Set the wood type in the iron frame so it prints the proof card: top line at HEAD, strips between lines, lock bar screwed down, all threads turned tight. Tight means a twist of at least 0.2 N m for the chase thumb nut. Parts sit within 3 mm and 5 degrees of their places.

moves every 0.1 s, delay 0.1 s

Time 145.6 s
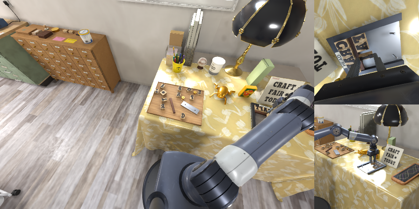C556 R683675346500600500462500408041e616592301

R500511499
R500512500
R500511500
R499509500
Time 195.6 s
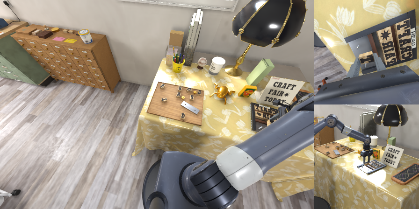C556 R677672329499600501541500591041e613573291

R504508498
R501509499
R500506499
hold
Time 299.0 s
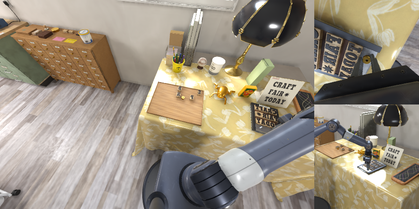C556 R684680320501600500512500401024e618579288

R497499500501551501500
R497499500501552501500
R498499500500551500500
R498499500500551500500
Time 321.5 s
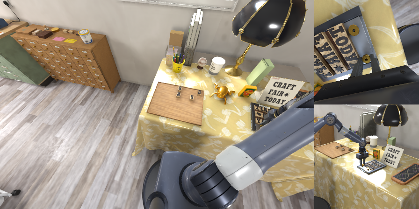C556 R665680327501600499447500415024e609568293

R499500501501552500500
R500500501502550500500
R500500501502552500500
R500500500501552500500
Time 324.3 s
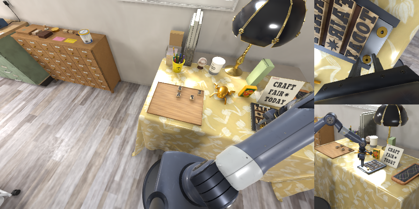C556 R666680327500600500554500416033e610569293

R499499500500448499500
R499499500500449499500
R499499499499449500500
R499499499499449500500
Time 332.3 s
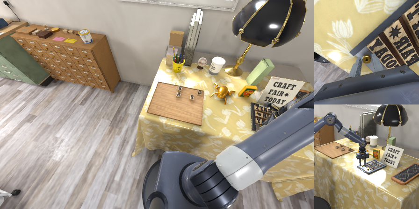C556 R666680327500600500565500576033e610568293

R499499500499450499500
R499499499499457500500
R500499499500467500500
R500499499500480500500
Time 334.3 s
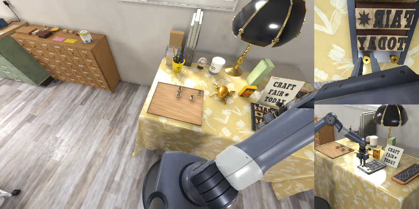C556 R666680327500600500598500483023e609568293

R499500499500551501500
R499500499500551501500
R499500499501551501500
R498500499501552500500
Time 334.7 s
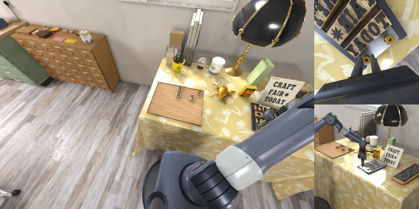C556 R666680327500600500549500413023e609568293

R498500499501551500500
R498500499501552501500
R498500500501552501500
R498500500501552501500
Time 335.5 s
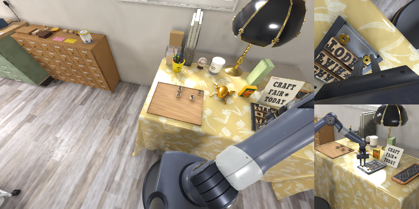C556 R666680327500600500413500450023e609568293

R499500500501552500500
R499500500501551500500
R499500500501550501500
R499500500500543501500
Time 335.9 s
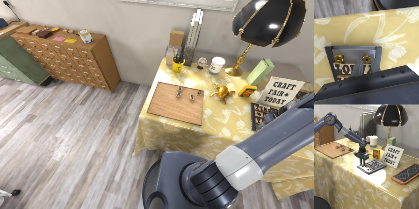C556 R666680327501600500402501517023e609568293

R499500500500534500510
R499500500500520500500
hold
hold
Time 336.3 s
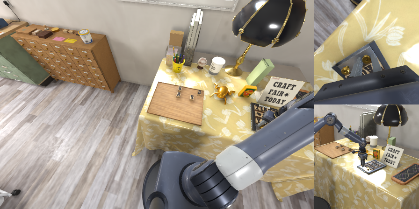C556 R666680327500600500423500563033e610569293

R500499499500498500500
R500499499500486500500
R499499500500472500500
R499499500500460499500
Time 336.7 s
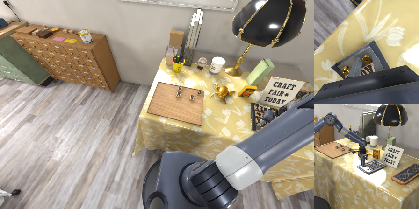C556 R666680327500600500417500556033e610569293

R500499500500453499500
R500499499500449500500
R499499499500449500500
R499499499500449500500
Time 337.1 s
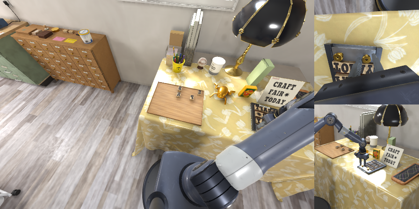C556 R666680327500600500400500492033e610569293

R499499500500449500500
R500499500500448500500
R500499499499449499500
R499499499499448499500
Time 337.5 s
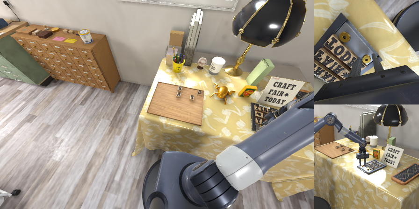C556 R666680327500600500443500418033e609568293

R499499500500448500500
R499499500500450500500
R499500499500450500500
R499499499500448500500
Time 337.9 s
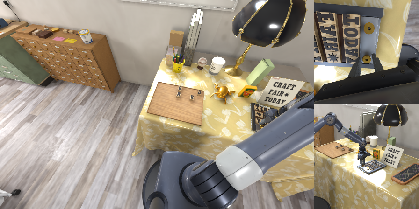C556 R666680327500600500507500400033e609568293

R500499499499449499500
R500499500499449499500
R499499500500449500500
R499499499500449500500
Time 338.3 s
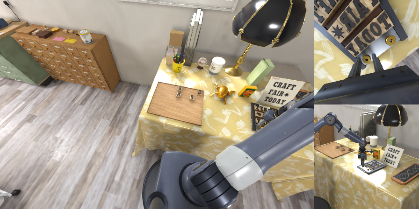C556 R666680327500600500582500442033e609568293

R499499499500448500500
R500499500500450499500
R500499500500450499500
R499499499499449500500
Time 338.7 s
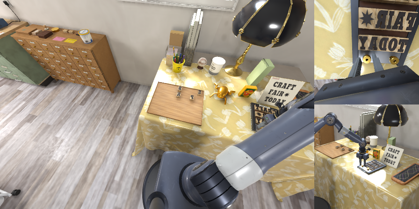C556 R666680327500600501599500517033e609568293

R499499499499449500500
R499500500500449499500
R499499500500449499500
R500499500500449500500
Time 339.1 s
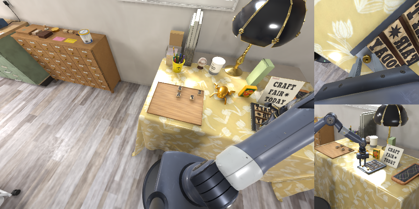C556 R666680327500600500566500575033e609568293

R500499499500450500500
R499500499500457499500
R499499500500467499500
R499499500500480500500
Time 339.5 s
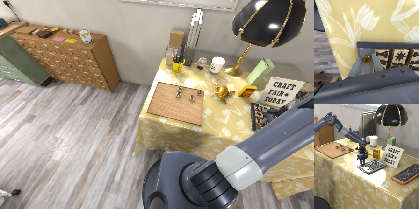C556 R666680327500600500492500600033e609568293

hold
hold
R500499499
hold
hold
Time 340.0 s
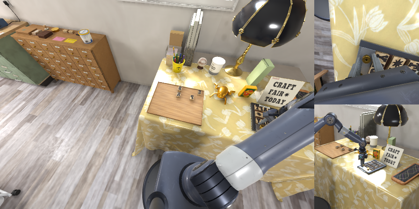C556 R666680327500600500481500598033e609568293

R499499500500514500481
R499499500500529500500
R499499500500540500500
R499500500500548500500
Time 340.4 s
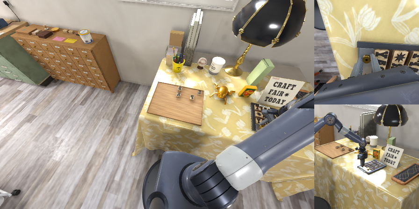C556 R666680327500600500510500599024e609568293

R499500499500551500500
R499500499501550500500
R499500499501551500500
R499500499501551500500
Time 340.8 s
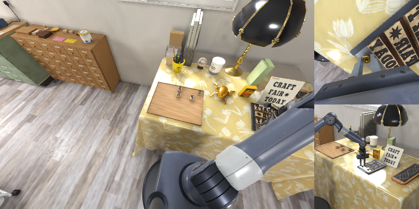C556 R666680327500600500576500565024e609568293

R499500499501552501500
R499500499501552501500
R499500499500552500500
R499500499500551500500
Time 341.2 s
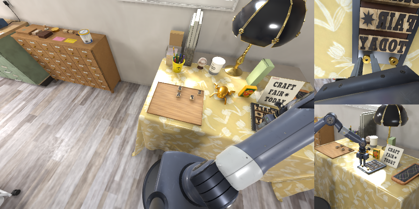C556 R666680327501600500598499481024e609568293

R499500499500551501500
R499500499501551501500
R499500499501550500500
R498500499501551501500
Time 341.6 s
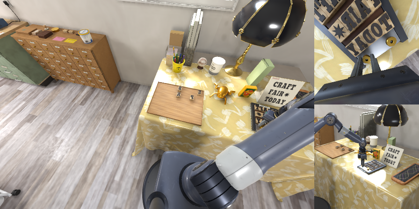C556 R666680327501600500565500424024e609568293

R498500499501552501500
R498500499501552501500
R498500499501550501500
R498500500501551501500
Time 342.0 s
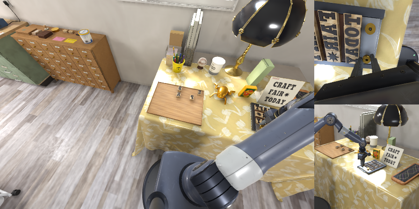C556 R666680327501600500492500400024e609568293

R498500500501551501500
R498500500501551500500
R499500500501552500500
R499500500501552500500
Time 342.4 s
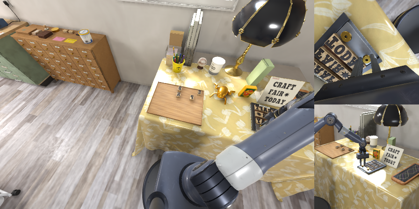C556 R666680327500600500418500442024e609568293

R499500500501552500500
R499500500501552500500
R499500500501552500500
R499500500501550500500
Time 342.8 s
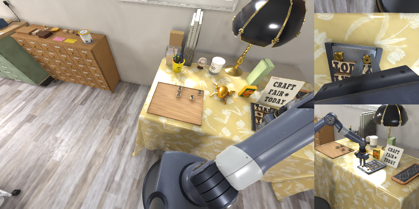C556 R666680327500600500400500507024e609569293

R499500500501543500500
R499500500501534500510
R499500500501519500509
R499499500500507500500
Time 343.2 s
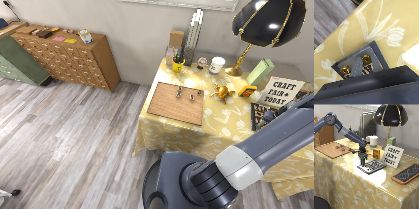C556 R666680327500600500422500563034e609568293

hold
R500499500500497500500
R500499499500485500500
R500499499500472500500
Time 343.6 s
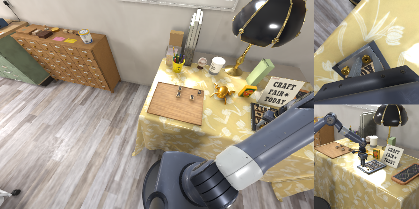C556 R666680327500600500417500556033e609568293

R499499499500461500500
R499499500500454500500
R500499500500451500500
R500499500500450499500
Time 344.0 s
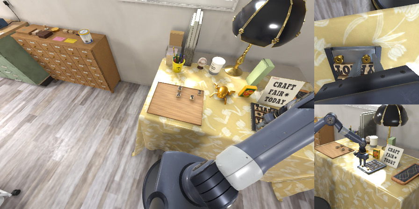C556 R666680327500600500400500493033e610569293

R499499499500449499500
R499499499500450500500
R499500499499450500500
R500500500499450500500
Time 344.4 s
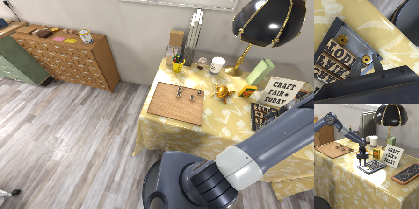C556 R666680327500600500433500425033e609568293

R499499500500450500500
R499499500500450500500
R500499499500450499500
R500499499500450499500
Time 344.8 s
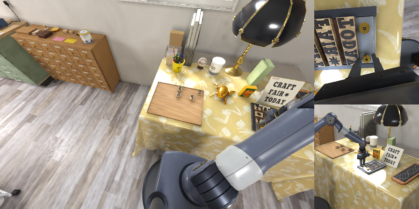C556 R666680327500600500495500400033e609568293

R499499499500450500500
R499499500499450500500
R499499500499449500500
R499499500500450500500
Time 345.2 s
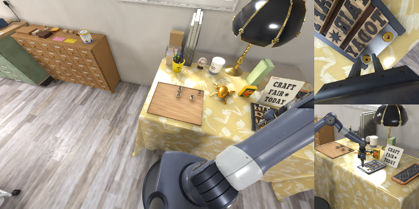C556 R666680327500600500572500431033e609568293

R500499499500449500500
R500499499500449499500
R499499500500449499500
R499499500500451500500
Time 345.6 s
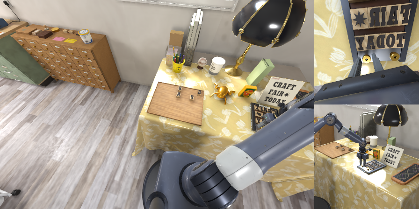C556 R666680327500600500600500492033e609568293

R499499499499451500500
R500500499499450499500
R499499500500449499500
R499499500500451500500
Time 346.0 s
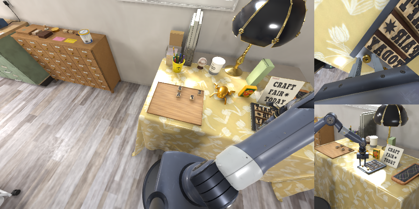C556 R666680327500600500578500563033e609568293

R500499499500457500500
R500499499500466500500
R499499499500481500500
hold
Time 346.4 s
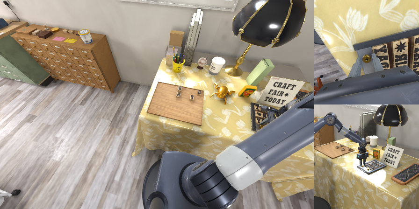C556 R666680327500600500529500596033e609568293

R499499500500499499500
hold
hold
R500500499500514500482
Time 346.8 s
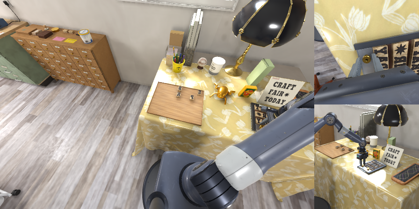C556 R666680327501600500528500596033e609568293

R500500499500529501500
R499499499501540501500
R499499499501547500500
R499499499500550500500
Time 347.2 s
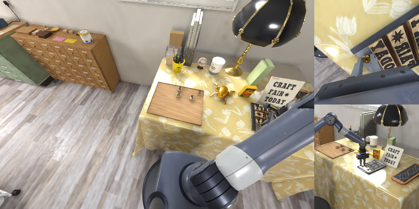C556 R666680327500600500569500573023e609568293

R499499499500551500500
R499499499500551500500
R499499499500550500500
R499499499501549500500
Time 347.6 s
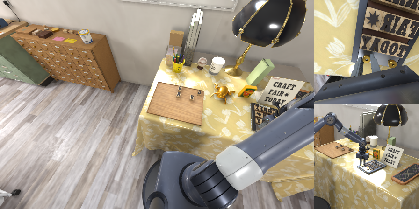C556 R666680327500600500600500505023e609568293

R499499499501551500500
R499499499501550501500
R499499499501550501500
R499499499500550501500
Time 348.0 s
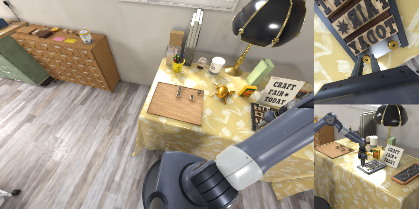C556 R666680327501600500569500427023e609568293

R499499499500551501500
R498499499501551500500
R498499499501550500500
R498499500501549501500
